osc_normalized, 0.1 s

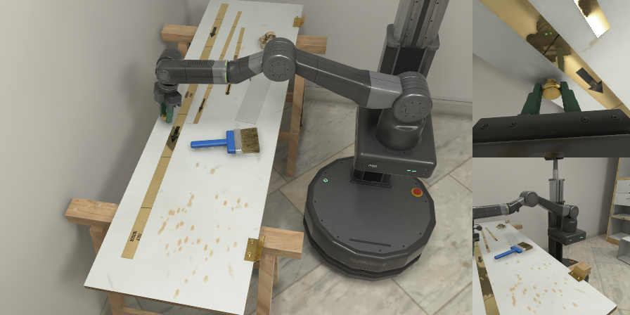R 120 -815 764, 20 -17 -97, 66 76 0, 31. Camera 1179 -291 1876, -62 -16 -76, -20 98 -4

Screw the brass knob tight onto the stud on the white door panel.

[0.000, -0.001, -0.007, 0.000, 0.000, 0.000, 1.00]
